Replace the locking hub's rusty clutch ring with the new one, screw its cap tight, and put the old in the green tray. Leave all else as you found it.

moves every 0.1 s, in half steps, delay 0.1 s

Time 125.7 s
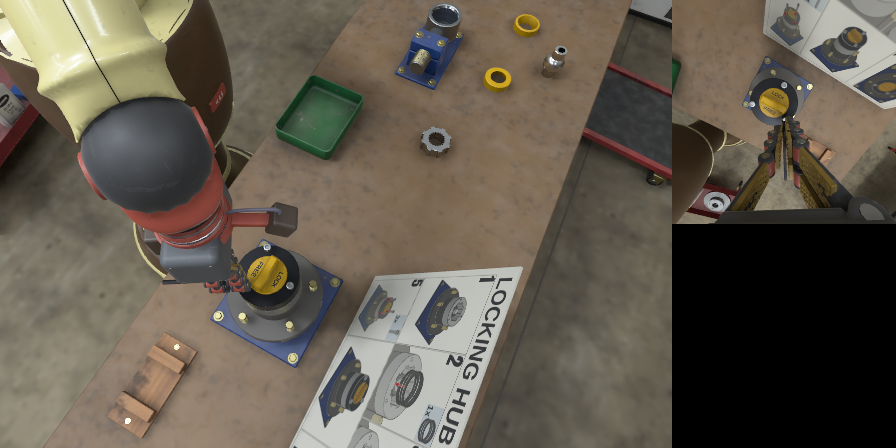C567 R466634293500600500498500400004e425500366

R501498508500572500500
R500500506500548500500
R500502504498526500500
R498504502
R498504502
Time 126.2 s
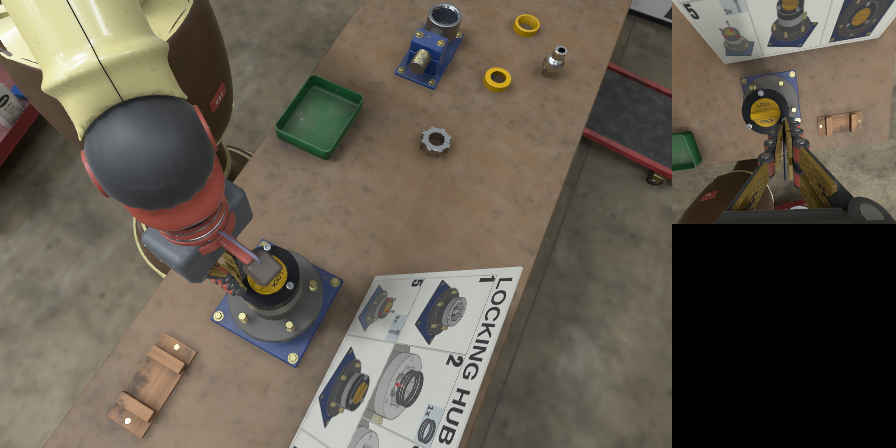C567 R466634294500600500443500418004e425500367

R498504502
hold
hold
R498498504502476500500
R498496502502448502500
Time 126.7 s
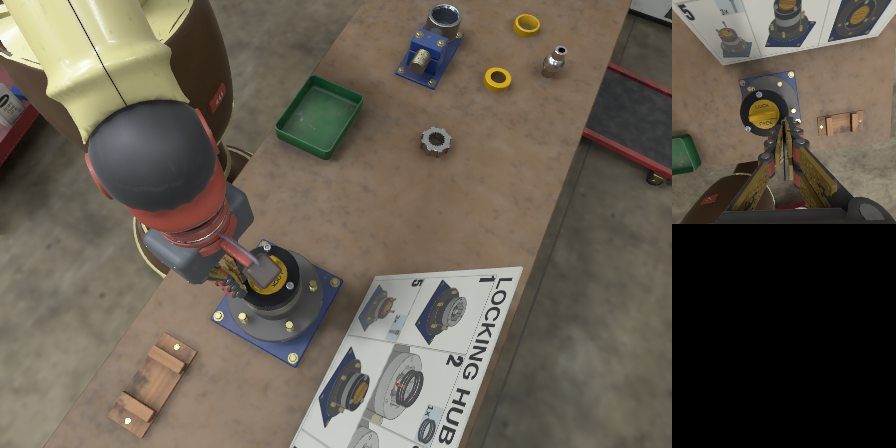C567 R466636294500600499443499418004e425500366

R498496500500420502500
R498496500500400502500
R498496500500388500500
R498496498502382502500
R500496498502380502500
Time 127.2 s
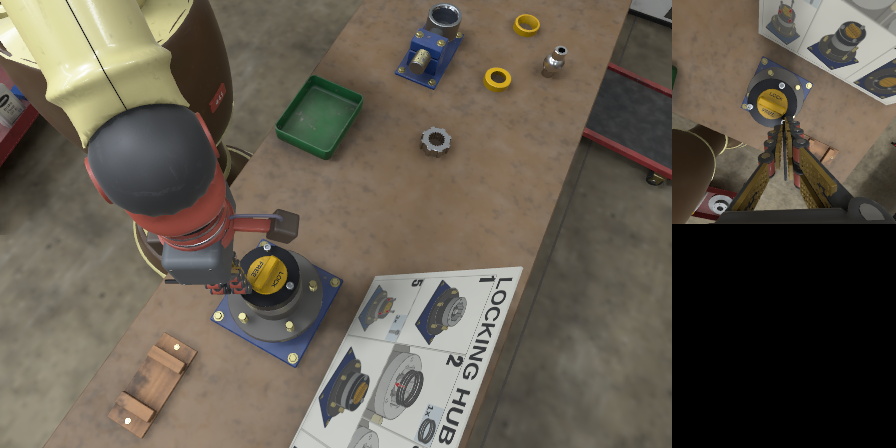C567 R466636293500600499514499401004e426500366

R502496500502380502500
R502498500502378502500
R504498502502378502500
R504498502502378502500
R504498504502380500500
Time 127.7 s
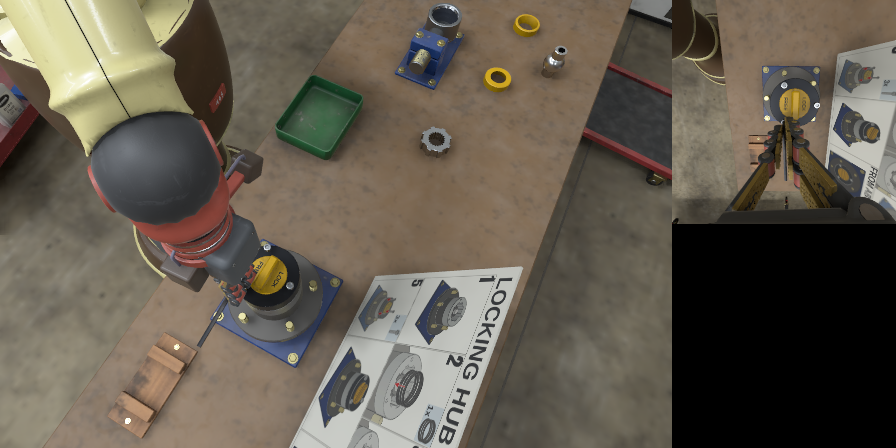C567 R467636291499600499595500468004e426501365

R504498506502380500500
R503498508502378502500
R503498508500378502500
R501498510502380502500
R501498510502380502500
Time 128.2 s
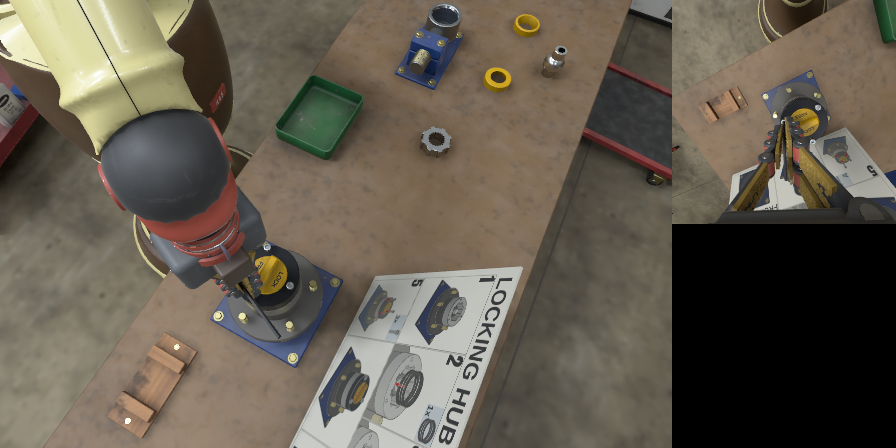C567 R469636292500600499571501571004e427501365

R499498510502380502500
R497498510502378502500
R497498510502378502500
R495496510502380502500
R493496510502380502500
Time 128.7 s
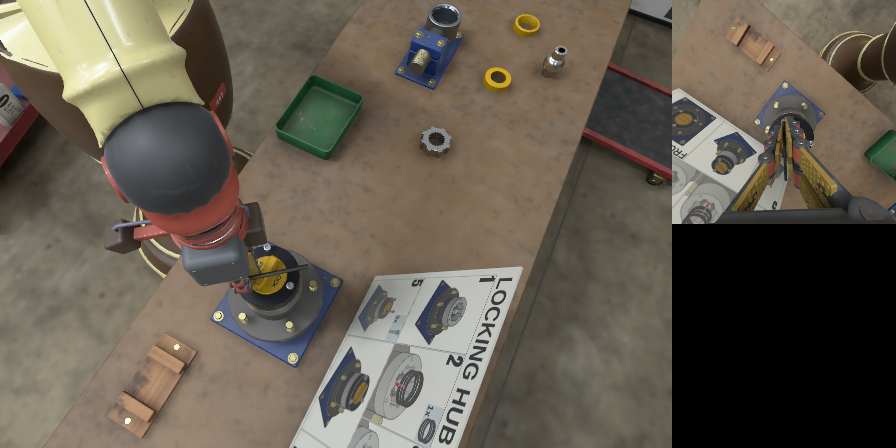C567 R469636293500600499468501595004e427501366

R493496510500380502500
R494498508500382502500
R494496506500400502500
R494496506502426502500
R496490504
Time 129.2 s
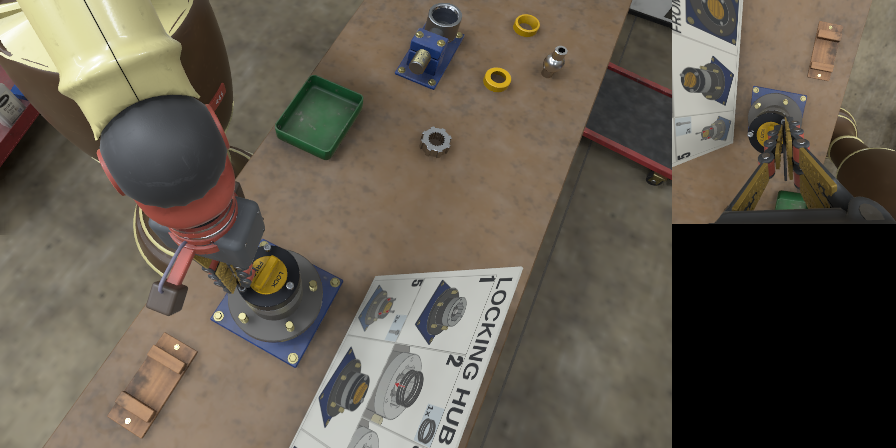C567 R468635294500600499402500519004e426500367

R498484504502500500500
R500484504500538500500
R502490502498568498500
R504496500498592498500
R504496498500604498500
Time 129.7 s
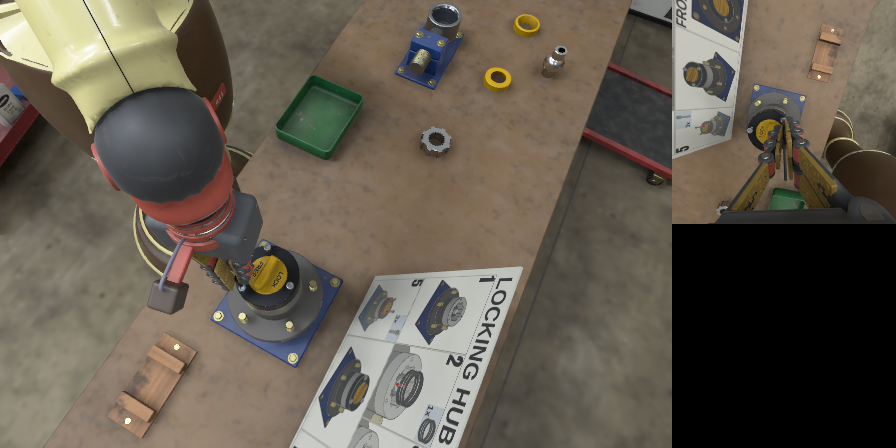C567 R468634295500600499404500529004e426499367

R504496496500610500500
R502496496500610500500
R502496498500610498500
R500496498498610498500
R498496498498610498500
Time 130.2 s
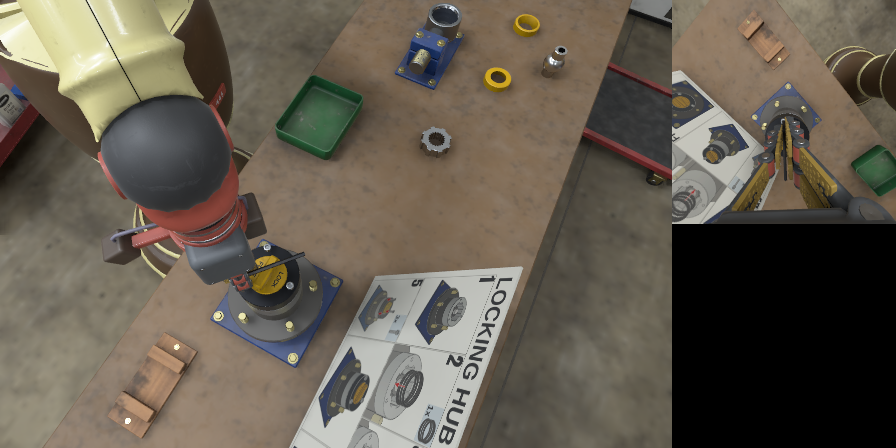C567 R469634293500600500472500596004e427500366

R498496498500610498500
R496496498500610498500
R494496498500612500500
R494496498500612500500
R494496500498610500500
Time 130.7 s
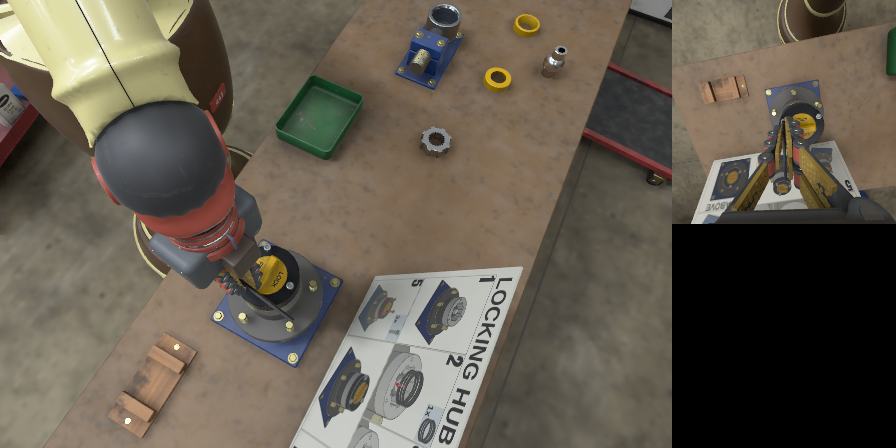C567 R468634292500600500567500574004e426500365

R494496502498610498500
R494496504498610498500
R492496503500610498500
R492498503500610498500
R494498504500610498500
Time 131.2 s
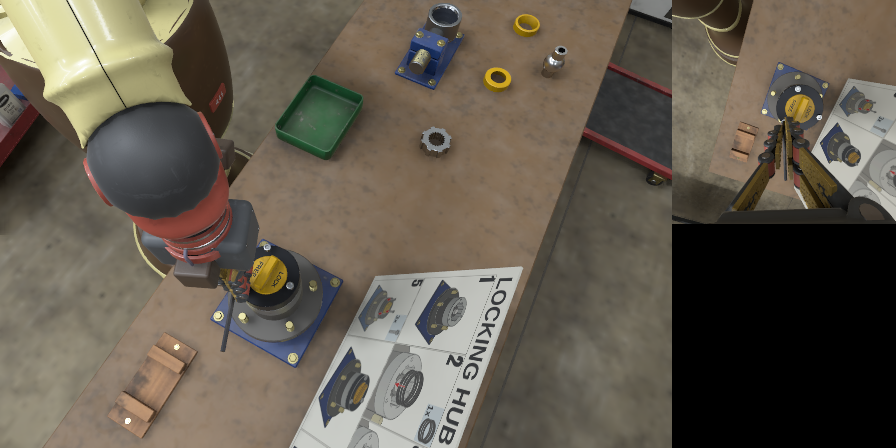C567 R467634292500600500598500483004e426500365

R496496506498610500500
R495494508498610500500
R497496510498610498500
R497496508500612498500
R497496508500610498500
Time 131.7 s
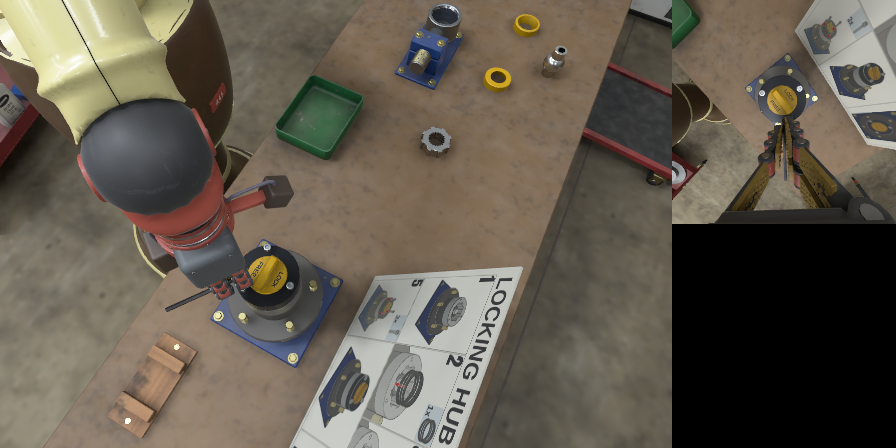C567 R466634293500600499537499407004e425500366

R499496508500602500500
R499498508498592500500
R502498506498572500500
R500498506500550498500
R500500504500526500500
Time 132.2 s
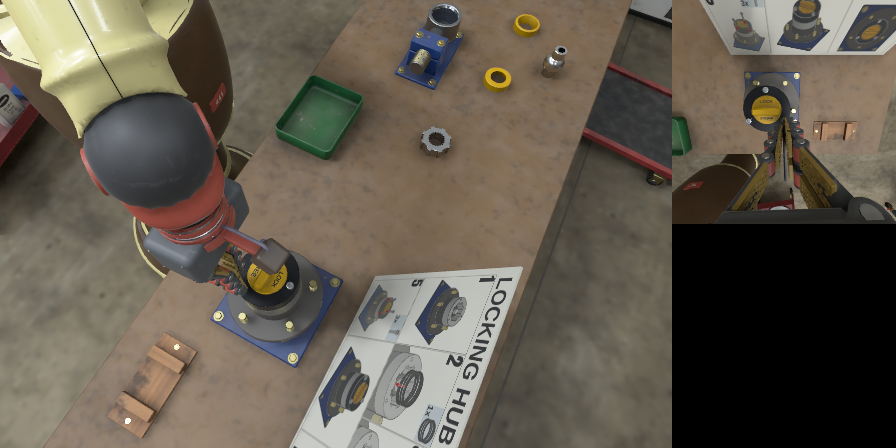C567 R466634294500600499453499412004e425500367

R498504502500510500500
R500506502
R498504502
R498504504
hold
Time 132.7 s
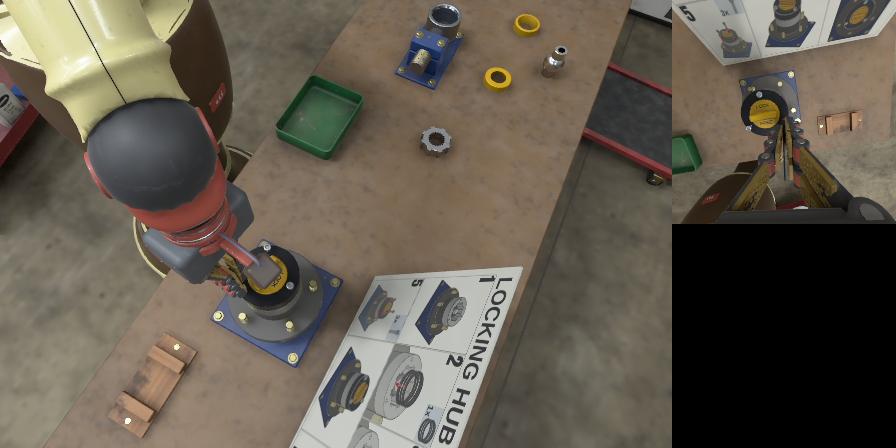C567 R466635294500600499443499418004e426500366

hold
R498498504500474500500
R498498504500448500500
R496498502502420502500
R498496500502400502500
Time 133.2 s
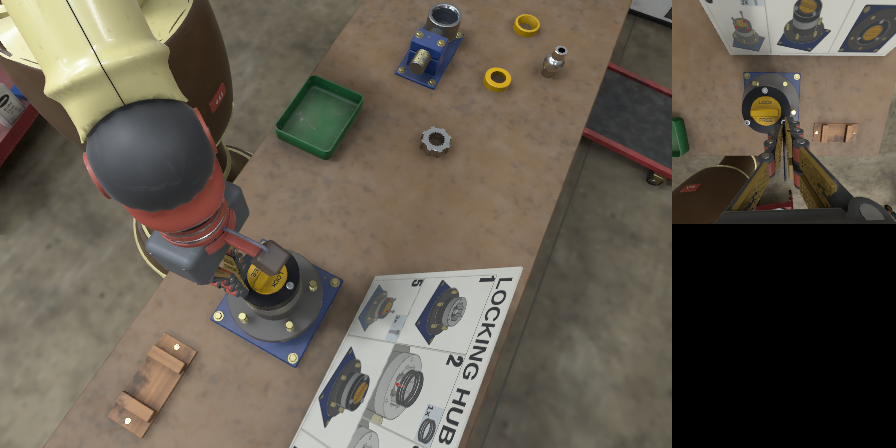C567 R466635293500600499465499406004e425500367

R498498498502388502500
R500498498502382502500
R500498500502378502500
R502498500500378502500
R502498500500378500500
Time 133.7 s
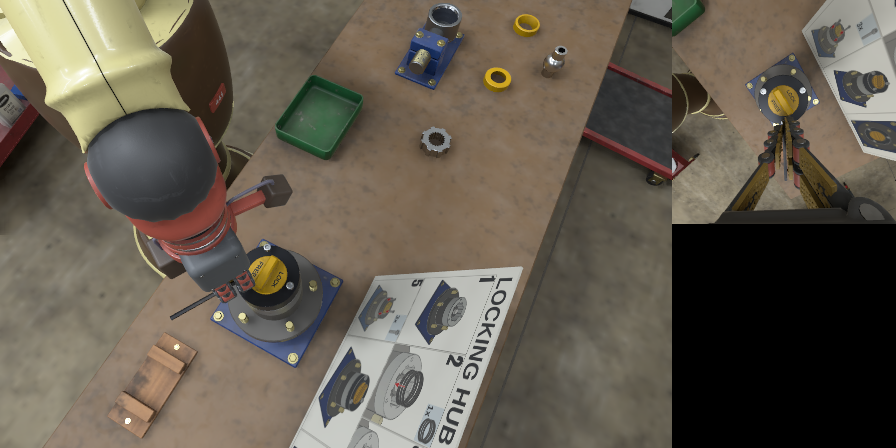C567 R466635292500600499563500423004e426501365

R504498502502378502500
R504498502502378502500
R506498504502378502500
R504498506502378502500
R503498508502378502500
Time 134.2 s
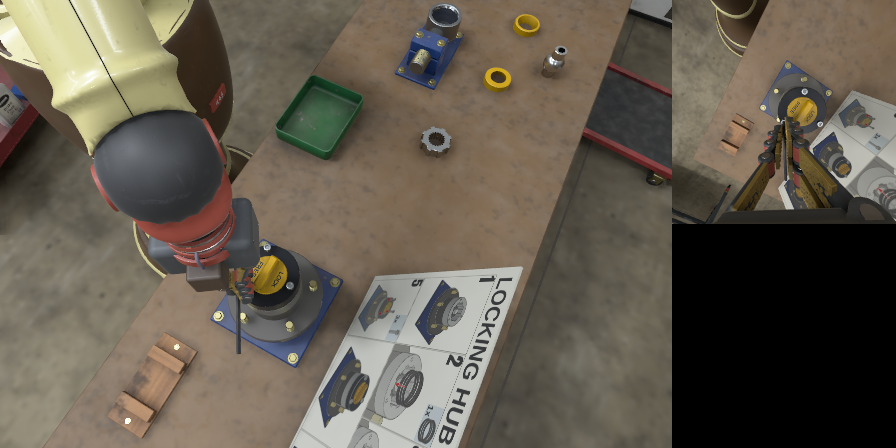C567 R468635291500600499598500522004e426501365

R503498508502378502500
R501498510502378502500
R501498510502378502500
R499498512502378502500
R497498512502378502500
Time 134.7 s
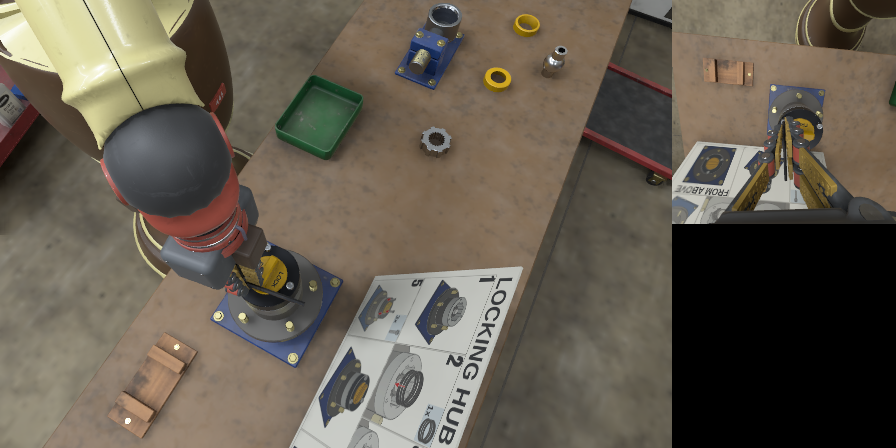C567 R469635292500600499523501597004e427501366

R497498510502378502500
R495498510502378502500
R495498510502378502500
R493496510502378502500
R494496508502382502500
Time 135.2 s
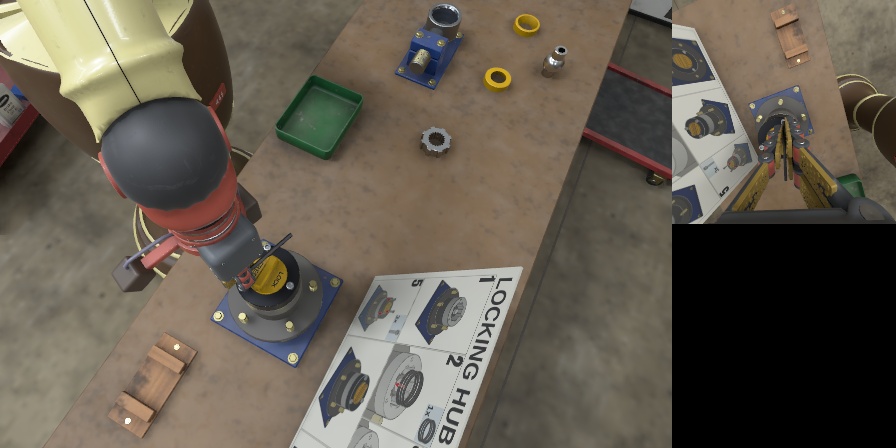C567 R468635294500600499423500564004e427500366

R494496508500402502500
R494496506500426502500
R496490506
R498484504502500500500
R500484504502538498500
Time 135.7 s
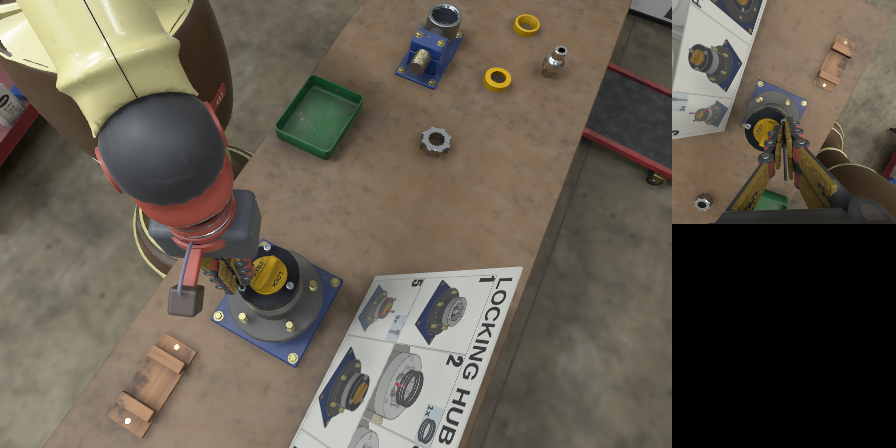C567 R467635294500600499400500504004e426500367

R502490502500570498500
R504496498500592500500
R506496496500604500500
R504496498498608500500
R502496498498610498500
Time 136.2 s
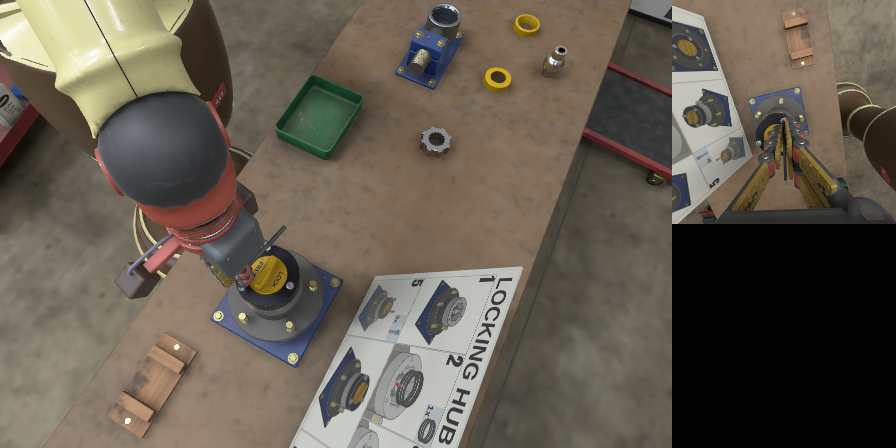C567 R468634294499600500429500570004e426500367

R500496498498610498500
R500494498500610498500
R498496496500610498500
R498496496500612500500
R496496498498612500500
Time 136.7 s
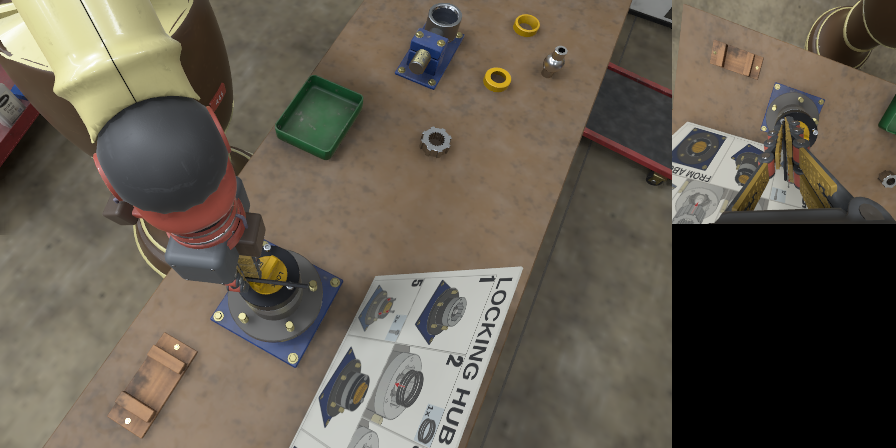C567 R469634293500600500522500598004e426500366

R496496498498610500500
R494496500498610498500
R494496500500610498500
R492496501500610498500
R492498501500610498500
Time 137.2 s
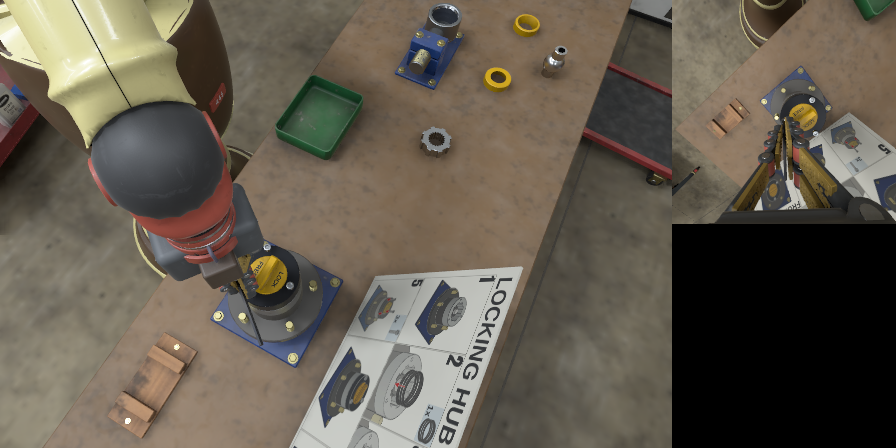C567 R468633292500600500594500533004e426500365

R494498504498610498500
R494496506498610500500
R494494506500610500500
R496496506500610498500
R496496506498612498500
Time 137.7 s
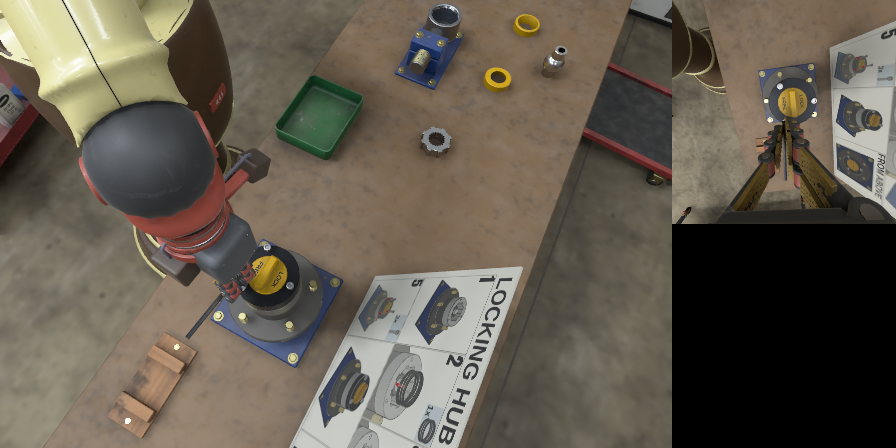C567 R466633292500600500578500437004e426500366

R495496508498612500500
R497496510498610500500
R499496510500608498500
R499496508500602498500
R500496506500594498500
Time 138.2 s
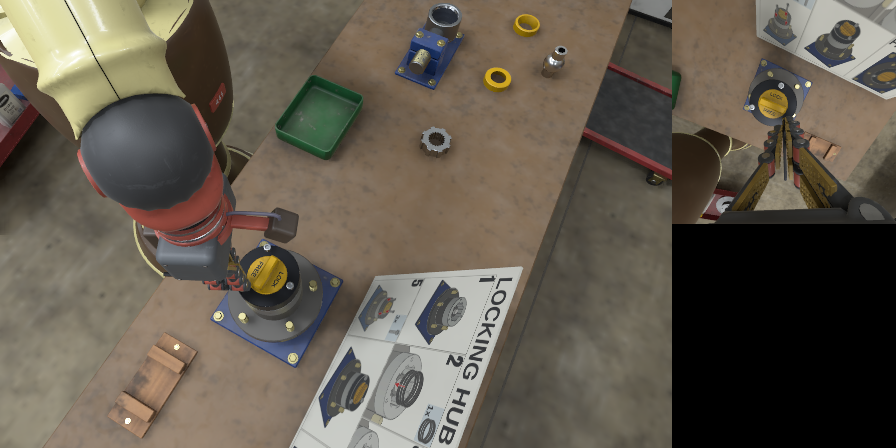C567 R466633293500600500488500401004e425500367

R500498506498572500500
R500500506498550500500
R500502504500526500500
R498504502
R498504502
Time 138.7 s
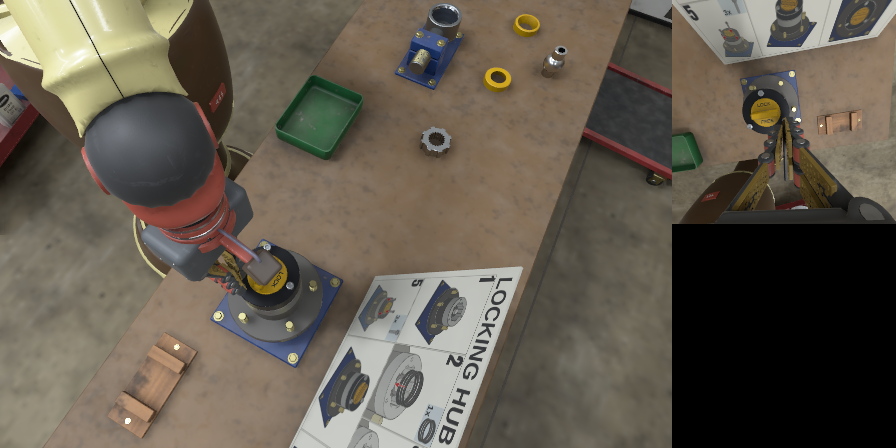C567 R466634294500600500443500418004e425500367

R498504502
R500506504
hold
hold
R498504502500484500500
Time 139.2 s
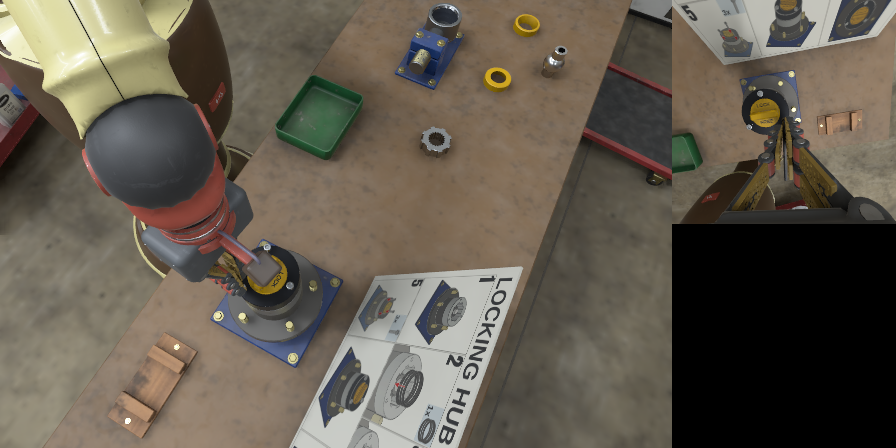C567 R466634294500600500443500418004e426500366

R498502502500474500500
R498502502500494500500
R500504504500520500500
R500504504500534500500
R500504504498532500500
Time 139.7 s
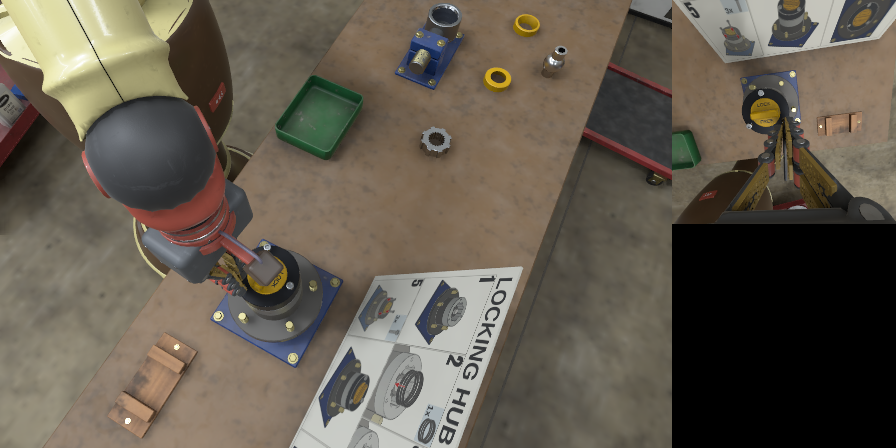C567 R466634294500600500442500418004e425500366

R498504504500506500500
R498504504500482500500
R498498504500480500500
hold
hold
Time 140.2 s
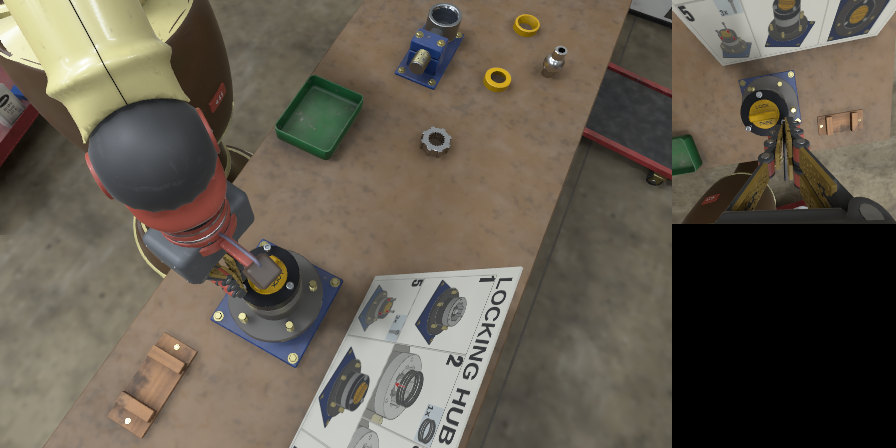C567 R466635294500600499443499418004e426500366

R498498504502476500500
R498498502502448500500
R496498500502420500500
R498496500500400502500
R498496500500388502500
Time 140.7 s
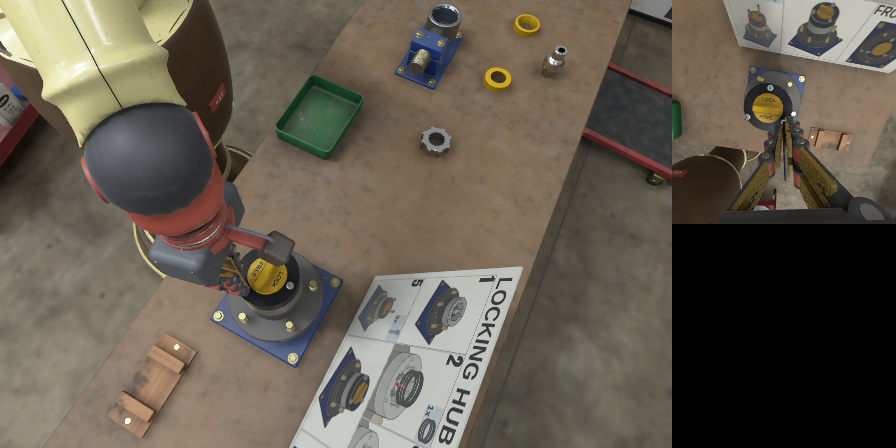C567 R466635293500600500482500402004e425500366

R500498498500380502500
R500498498502378502500
R502498500502378502500
R504498500502378502500
R504498502502378502500
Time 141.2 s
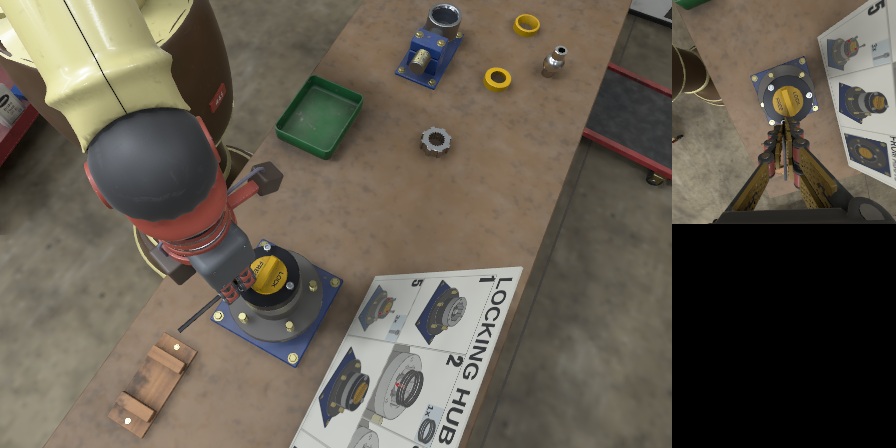C567 R466635292500600499579500438004e426501365

R504498502502376500500
R504498504502376500500
R504498506502378502500
R503498508500378502500
R503498508502378502500
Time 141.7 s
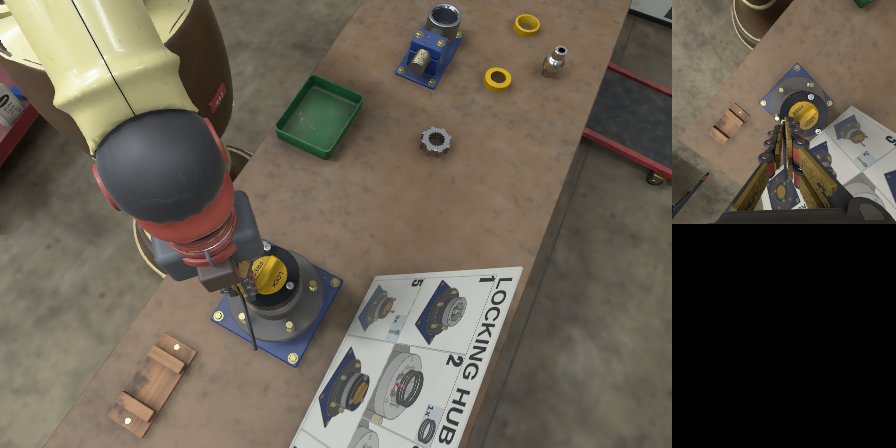C567 R468635291500600499590501543004e427501365

R501498510502378502500
R501498510502378502500
R499498510502378502500
R497498510502378502500
R497498510502378502500
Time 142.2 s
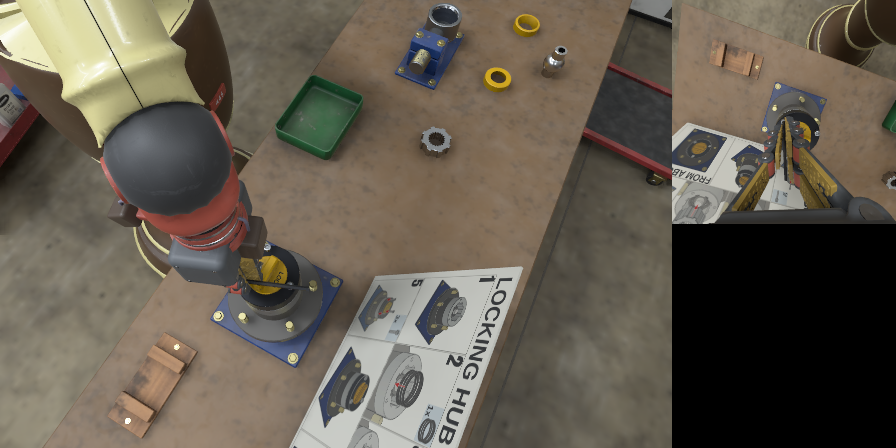C567 R469635293500600499501501600004e427501366

R495498510502378502500
R493498510502378502500
R493498510500378502500
R494498508500382502500
R494496506502402502500
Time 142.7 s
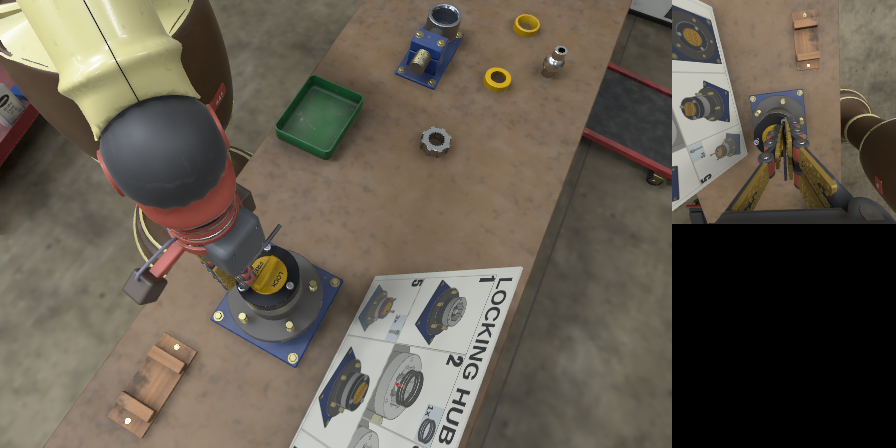C567 R468635294500600499411501545004e426500367

R494496506502426502500
R496490504
R498484504500500500500
R500484504500538500500
R502490502500568498500
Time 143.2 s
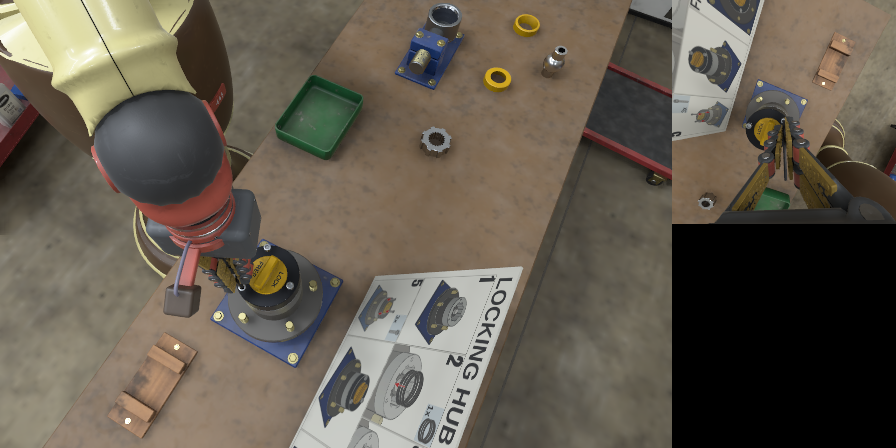C567 R467634295500600500400500509004e426499367

R504496500500592498500
R504496498500604500500
R504496498500610500500
R502496498498610498500
R500496498498610498500
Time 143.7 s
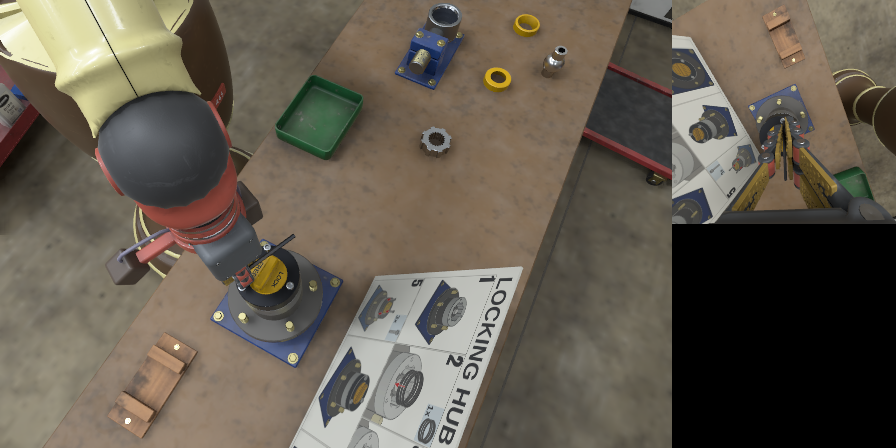C567 R469633294500600500444500583004e426500367

R500496496498610498500
R500496496500610500500
R498496496500610500500
R496496498500610498500
R494496498498612498500
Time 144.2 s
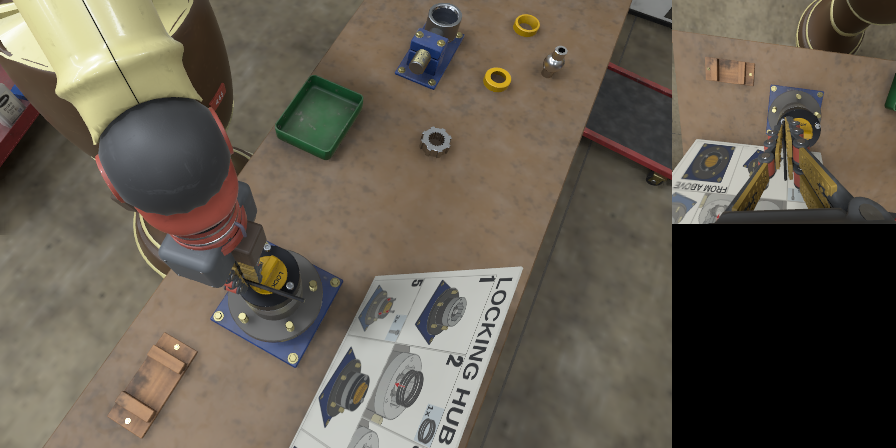C567 R469633292499600500541500591004e427500366

R494496500498612498500
R494496500500610498500
R494496502500610498500
R494496502500610500500
R494496504500610500500
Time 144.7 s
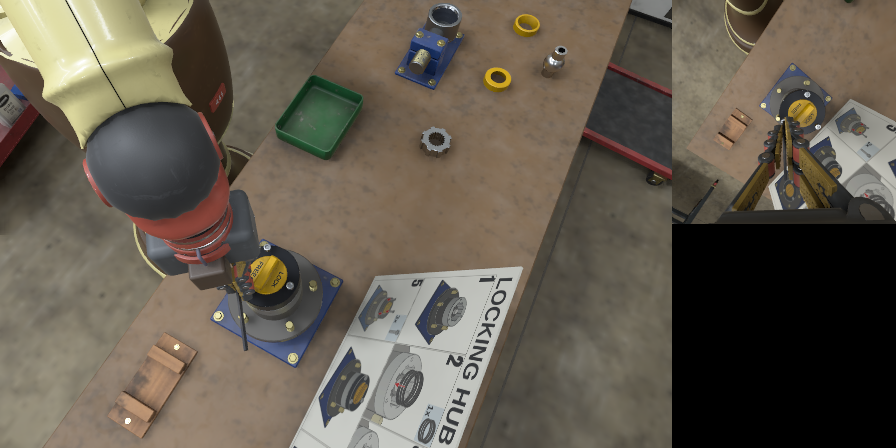C567 R468633291500600500599500513004e426500365

R494496504498610500500
R494496506498610498500
R494496508498610498500
R494496508500610498500
R495496508500612498500
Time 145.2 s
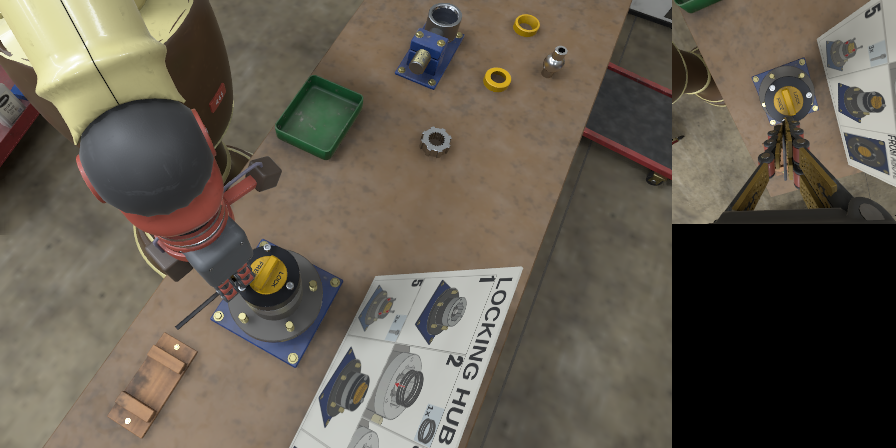C567 R466633292500600500564500423004e425500366

R497496508500612500500
R499496508498608500500
R501496508498602500500
R499498508498594498500
R500498506500572498500
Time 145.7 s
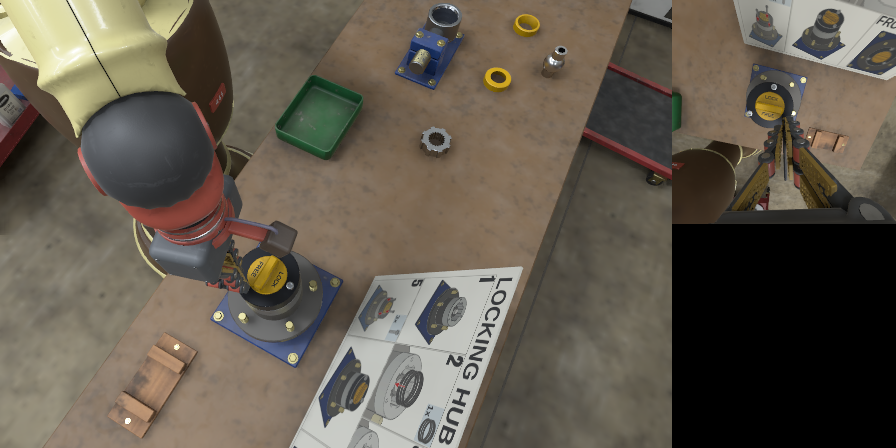C567 R466633293500600499471499404004e425499367

R498500504500550500500
R500502504500526500500
R500504504
R500504504
R498506502
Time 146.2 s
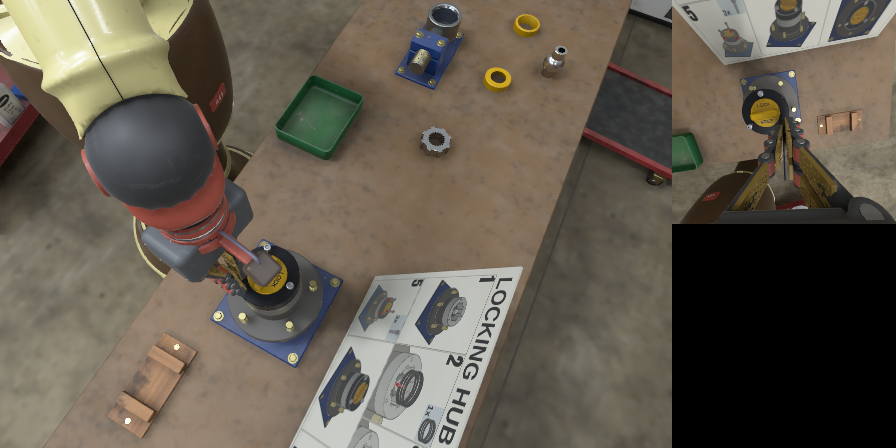C567 R466634294500600500443500418004e425500367

hold
hold
R498504502500484502500
R498502502500474502500
R498502502500494500500
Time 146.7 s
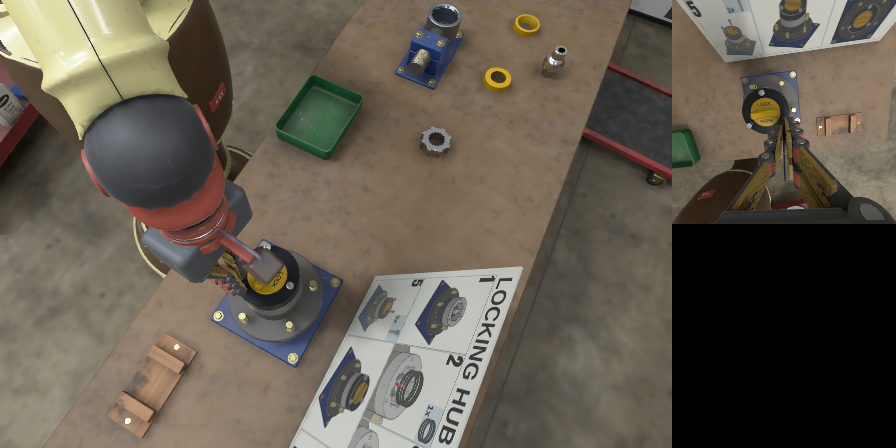C567 R466634294499600500449500414004e425500366

R498504504500520498500
R500504504498534500500
R500498506500532500500
R498498506500506500500
R498498504500482500500
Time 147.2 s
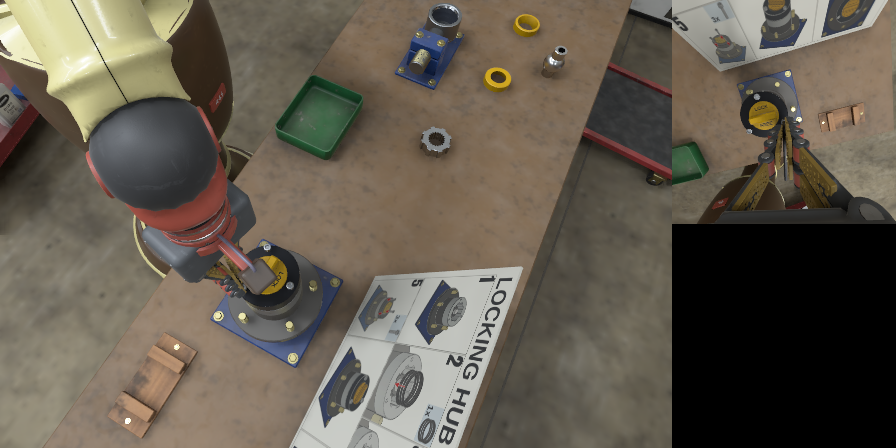C567 R466635294500600499435499424004e426500367

R498498504500480500500
hold
hold
hold
R498498504502476502500
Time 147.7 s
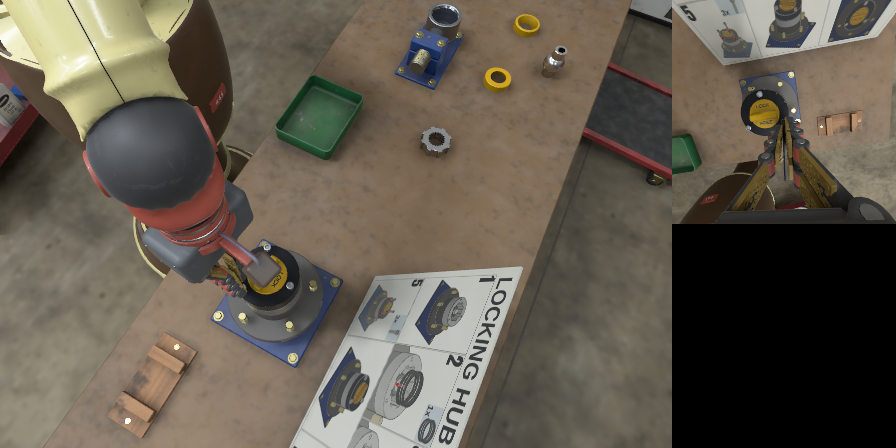C567 R466635294500600499443499418004e425500367

R498498502502448502500
R496496500502420502500
R496498500500400500500
R498498498500388500500
R500496498502382502500
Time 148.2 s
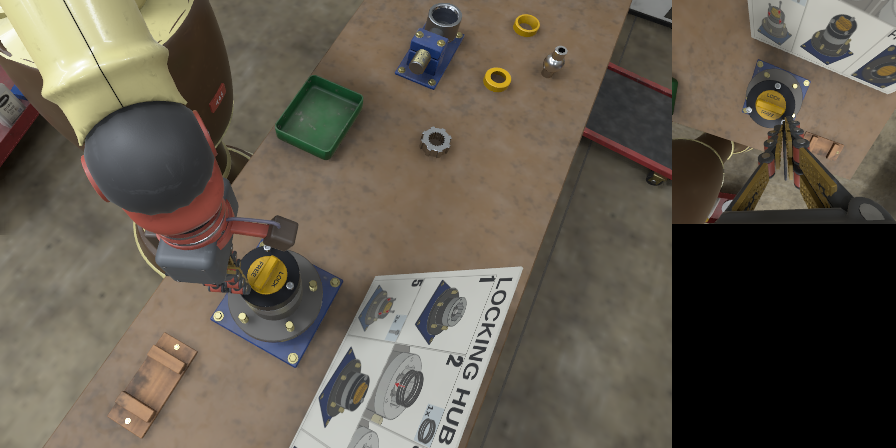C567 R466635293500600499503499400004e425500366

R502496498502378504500
R502498498502376502500
R502498500502378500500
R504498502502378500500
R504498504500378502500
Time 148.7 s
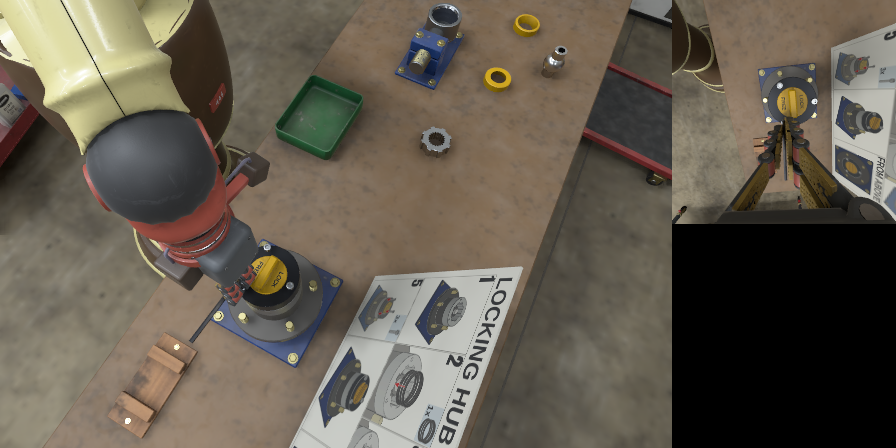C567 R467635291500600500590500457004e426501365

R506498504500378502500
R504498506502378502500
R504498506502378502500
R503498508502378502500
R501498510502376502500
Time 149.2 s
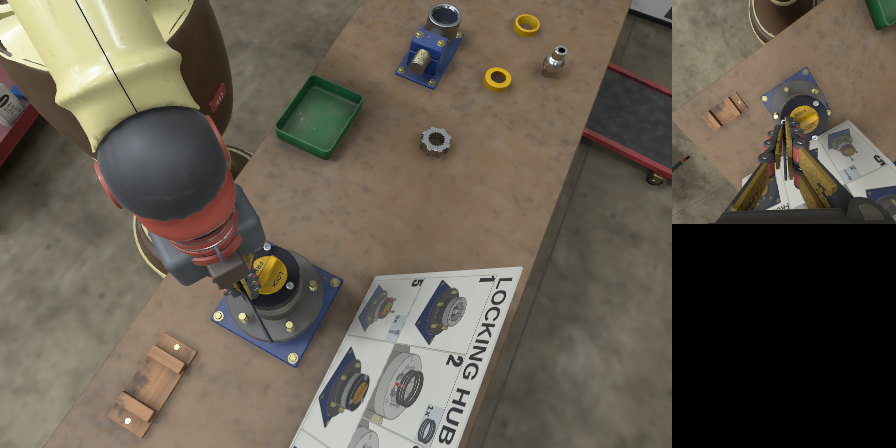C567 R468635292500600499579501562004e427501365

R501498510502376502500
R499498510502378502500
R497498510502378502500
R497498510502378502500
R495498510502378502500
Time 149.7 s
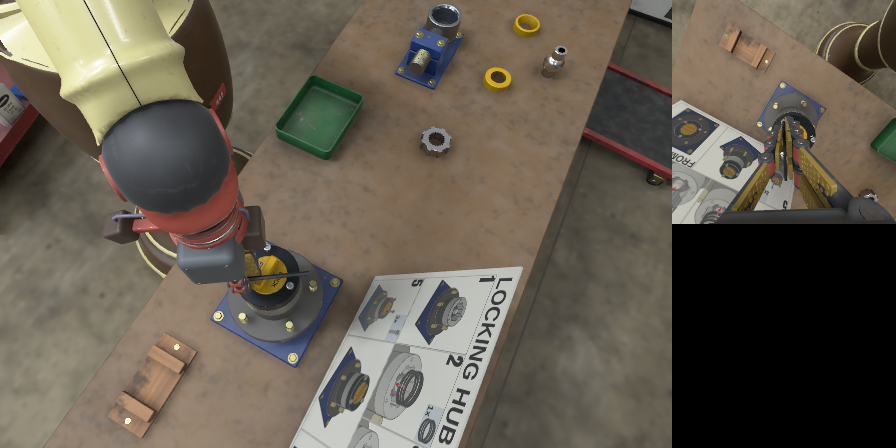C567 R469635293500600499479501598004e427500366

R493498510500378502500
R494498508500378502500
R494498508502382502500
R494496506502402502500
R494496506500426502500
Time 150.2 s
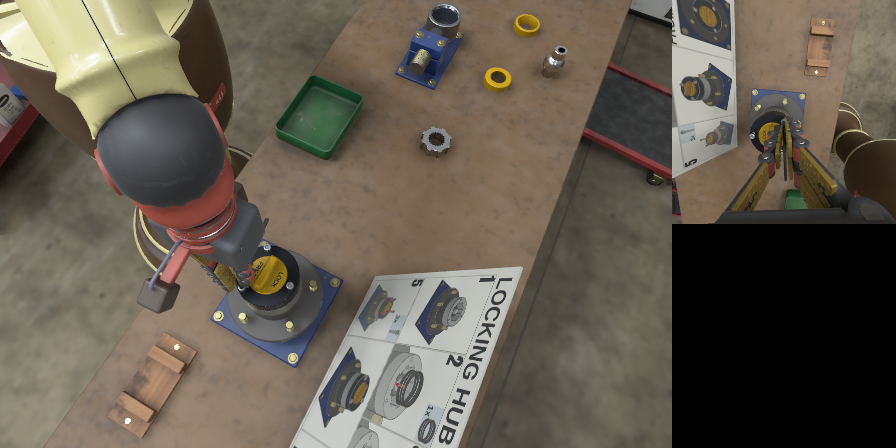C567 R468635294500600500404500527004e426500367

R496490504
R498484504500500500500
R500484504502538500500
R502490502500568500500
R504496498500592500500
